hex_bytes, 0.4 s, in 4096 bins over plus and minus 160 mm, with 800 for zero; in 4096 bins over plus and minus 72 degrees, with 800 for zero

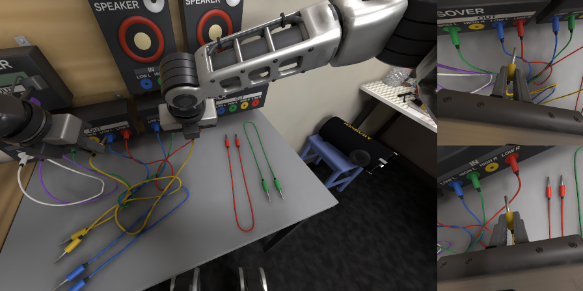R -70 315 319, -9 91 41, 98 0 20, 12. L -292 305 256, 12 92 38, 99 -12 -3, 12. Base. Head 0 49. Camera 1242, 0 75 66, 100 0 0

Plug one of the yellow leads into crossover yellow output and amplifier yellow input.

95979FA7785981C746FFF7A86708AD92085E6B6FFC800800800800800
